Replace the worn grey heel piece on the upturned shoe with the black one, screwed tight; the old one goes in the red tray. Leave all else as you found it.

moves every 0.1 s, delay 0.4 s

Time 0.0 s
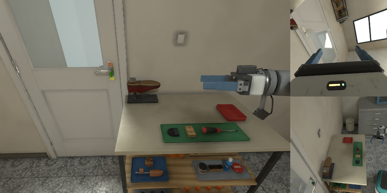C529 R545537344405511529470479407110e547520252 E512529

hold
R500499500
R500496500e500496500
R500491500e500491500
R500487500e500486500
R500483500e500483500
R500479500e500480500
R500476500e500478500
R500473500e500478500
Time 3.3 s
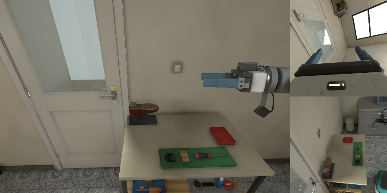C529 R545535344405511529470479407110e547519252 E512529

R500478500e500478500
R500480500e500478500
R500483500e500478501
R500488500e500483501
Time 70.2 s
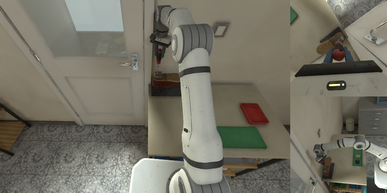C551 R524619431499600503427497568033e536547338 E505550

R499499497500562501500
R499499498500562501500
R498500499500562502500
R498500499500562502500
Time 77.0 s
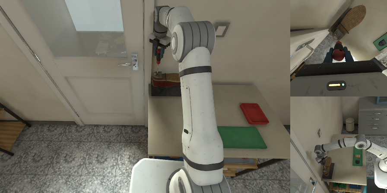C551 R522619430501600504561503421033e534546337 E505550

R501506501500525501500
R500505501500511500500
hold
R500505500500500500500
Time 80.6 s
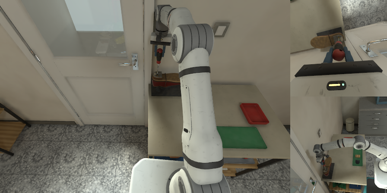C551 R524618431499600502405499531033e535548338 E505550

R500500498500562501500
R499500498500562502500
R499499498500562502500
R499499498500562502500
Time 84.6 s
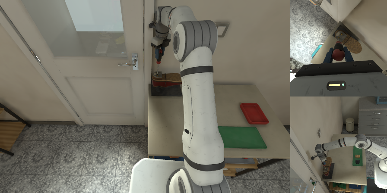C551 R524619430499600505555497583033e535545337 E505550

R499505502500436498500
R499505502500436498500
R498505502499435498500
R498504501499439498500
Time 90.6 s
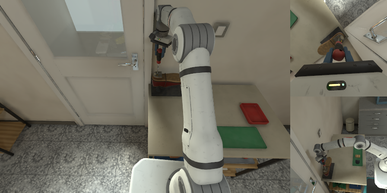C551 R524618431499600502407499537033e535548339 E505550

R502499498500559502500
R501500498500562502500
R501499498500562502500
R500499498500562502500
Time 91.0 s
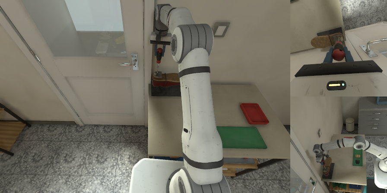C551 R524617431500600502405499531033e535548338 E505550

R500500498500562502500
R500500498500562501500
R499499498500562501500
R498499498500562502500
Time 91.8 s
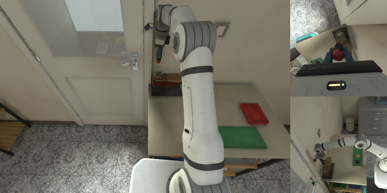C551 R524617430499600504548497588033e536545336 E505550

R498499500500562502500
R499500500500562502500
R499500501500562502500
R499499501500562502500
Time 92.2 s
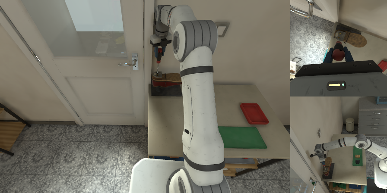C551 R523617429500600505598499519033e535544335 E505550

R499499502500562502500
R500500501500562501500
R500501501500562501500
R500502502501559502500
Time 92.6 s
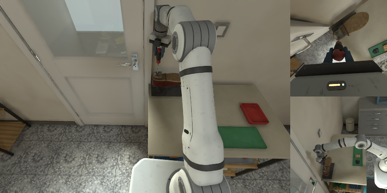C551 R523617430501600505577502436033e534545336 E505550

R500504501501543502500
R501506500500525501500
R500506500500511500500
hold
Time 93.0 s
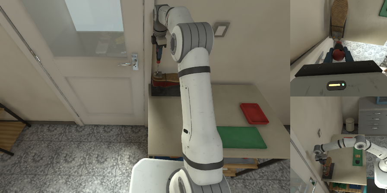C551 R522618430502600503500503400033e534547338 E505550

hold
hold
R500505500500475499500
R500505499500450499500
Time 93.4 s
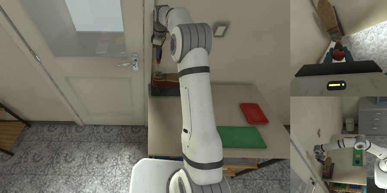C551 R523618431502600503467504406033e534547338 E505550

R500505499500437498500
R500505499500436498500
R500505499500436498500
R501505499500436498500
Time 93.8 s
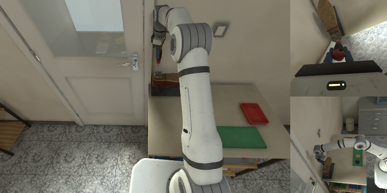C551 R523618431502600504488504401033e534547338 E505550

R501505500499436498500
R501505500499435498500
R501505500500435498500
R502505500500436499500
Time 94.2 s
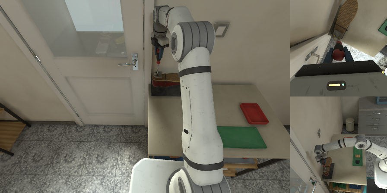C551 R523618430501600505569503428033e534545336 E505550

R502505501500436498500
R501505501499436498500
R501505501500436498500
R501505501500436498500
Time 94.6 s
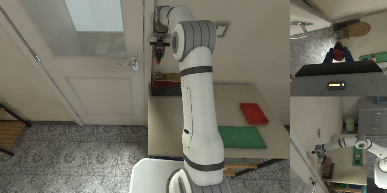C551 R523618430500600506600499509033e535544336 E505550

R501505502500436498500
R500505502499435498500
R500505502499435498500
R500505502500436498500
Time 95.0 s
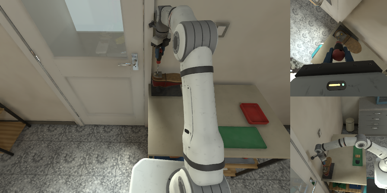C551 R524618430499600505555497583033e536545336 E505550

R499505502500436498500
R499505502500436498500
R498505502500436498500
R498505501500440498500
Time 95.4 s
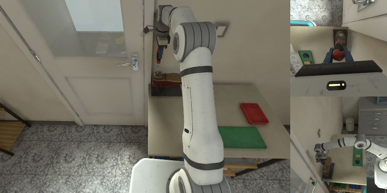C551 R524618430498600503469496595033e536546338 E505550

R499505501500460498500
hold
R500505500500496500500
hold
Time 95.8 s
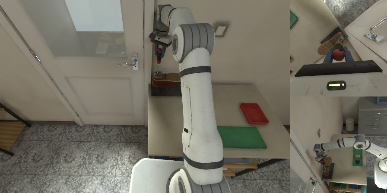C551 R524618431499600502407498537033e535548339 E505550

hold
R500497501499498500500
R501488500499497500500
R508478494500499498500
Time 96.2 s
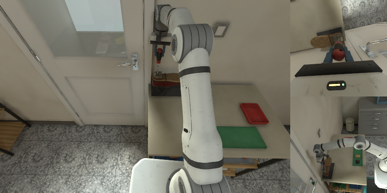C551 R524618431500600502401499513033e535548339 E505550

R518475485500504497500
R532484475501510495500
R543497468502514493500
R548509463502516491500
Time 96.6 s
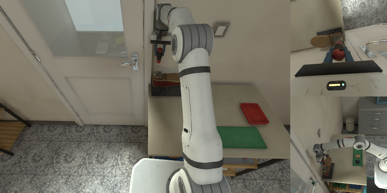C551 R524615431500600501401500511033e535546337 E505550

R548515463502516491500
R548520464503516492500
R548521465503516492500
R548521463503516491500
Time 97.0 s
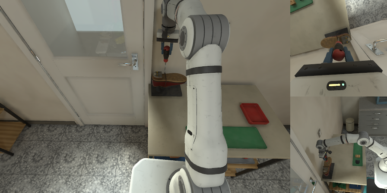C551 R538611420508600503404507526033e540535326 E505550

R547521464503516491500
R546522464503516492500
R546523464503516492500
R547523464503516491500
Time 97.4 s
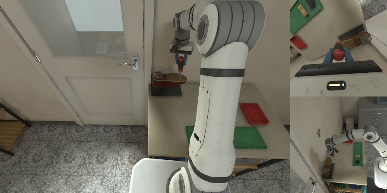C551 R558619406520598504414516548033e545528316 E505550

R546523465504515491500
R546523465504515491500
R546523464504515492500
R546523465505515491500
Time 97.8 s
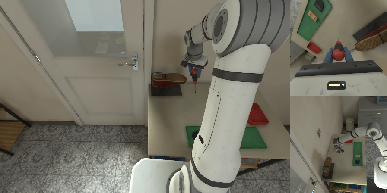C551 R577629391532595503429522567033e550525311 E505550

R546523465506515491500
R546523465507514491500
R546524465508514491500
R546524465508514491500
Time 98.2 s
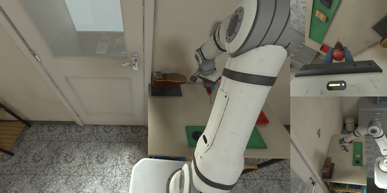C551 R597638377543590500448524582033e556524309 E505550

R546524465508513491500
R547523466509513491500
R547523465509513491500
R546523466510512490500
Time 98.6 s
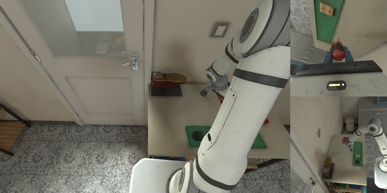C551 R616648363554584500469520593033e564526310 E505550

R543523468510511490500
R536523474508510492500
R527522481506507495500
R516522490503504497500
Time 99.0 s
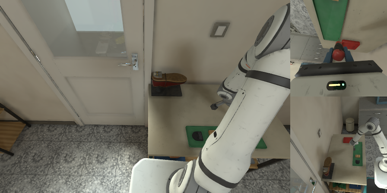C551 R635658348563578499488511599033e577532312 E505550

R507520496
R502513499
R500505500500500499500
hold
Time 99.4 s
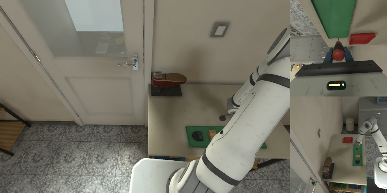C551 R648668339570572499501500600033e588539315 E505550

hold
R494509500500500500507
R487518500
R482527500
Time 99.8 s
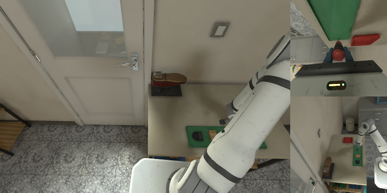C551 R649672338570571499502500600033e590542317 E505550

R481532500500500500507
R483534500
R484533500500500501500
R488530500
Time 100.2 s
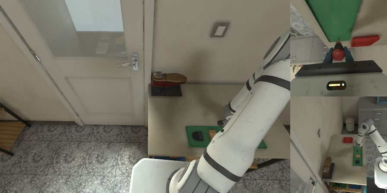C551 R646677338571570499502500600034e591547322 E505550

R492525500
R495520500
R496516500
R498510500
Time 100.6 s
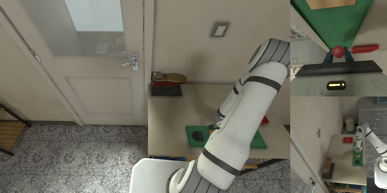C551 R639691338571571499502500600033e592558332 E505550

hold
hold
R500500500500500500513
hold
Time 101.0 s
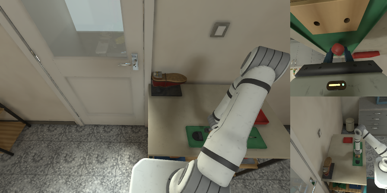C551 R637699338571571499502500600033e593565335 E505550

hold
hold
hold
hold
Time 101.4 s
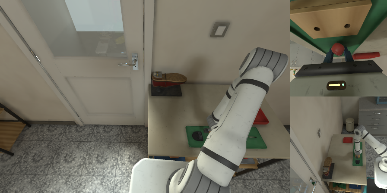C551 R637699338571571499502500600036e593565336 E505550

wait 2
R496487501
R490475503502501501503
R478467513506504503500
R468469524511507505505
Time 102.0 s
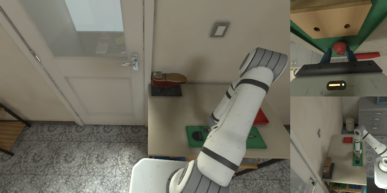C551 R637699338571571499502500600046e593565336 E505550

R460474535515509507500
R458479539517511508503
R457481540517512510500
R457481540516512510503
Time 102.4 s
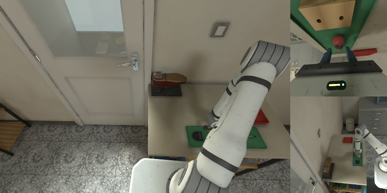C551 R630689342569573500505494600051e583552333 E505550

R456481541516512511500
R456481541516513511503
R457481541515513512500
R457482541514513512503
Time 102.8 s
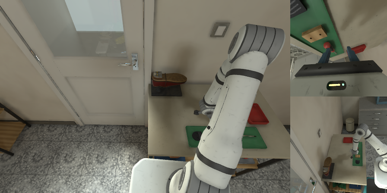C551 R613680357560580508522473594057e568543330 E505550

R456481541513514512500
R456481541512514513503
R456481540511514514500
R457482540510515514504
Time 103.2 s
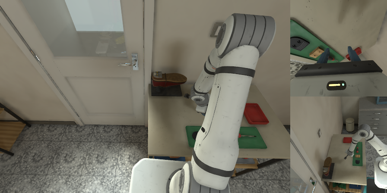C551 R595672374549586516544460580063e557537327 E505550

R456481540510515515500
R456482540510515515504
R456481540510515515500
R456482540509515514504
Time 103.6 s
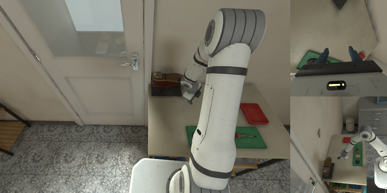C551 R576664390537590522566458562070e549535325 E505550

R456482541509515514500
R456482541509515515500
R455483541509515515500
R456484540509514515500
